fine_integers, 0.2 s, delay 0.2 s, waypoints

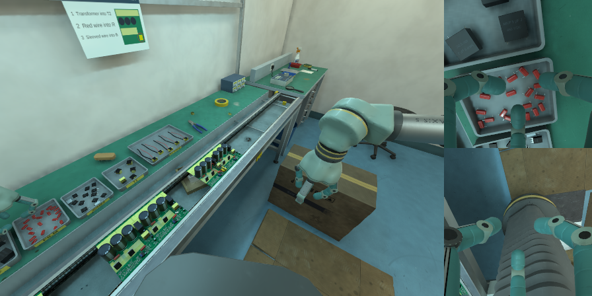R 421 -163 280, 0 0 -100, -93 -38 0, 45, tips 0 -31 147, 26 15 146, -26 15 146. L 270 745 132, -7 12 -99, 16 98 11, 39, tips 0 34 136, 20 -12 133, -21 -12 133. Base. Head 8 40. Camera 98 48 686, 76 9 -64, 14 -99 3
42138,-16278,27997,26059,-17542,58,4456,0,-3059,14667,2608,1504,14628,-2611,1506,14625,27018,74508,13186,-2358,-30469,-1770,3875,0,3404,13624,2045,-1177,13293,-2128,-1210,13270,0,0,0,1406,6975

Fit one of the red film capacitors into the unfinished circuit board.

42141,-16255,28011,26057,-17537,28,4459,0,-3012,14659,2561,1469,14618,-2565,1471,14615,27937,73333,12694,-163,-30968,-1193,2459,0,2350,13318,1645,-877,13294,-1558,-914,13241,-66,-11,3,1481,7003
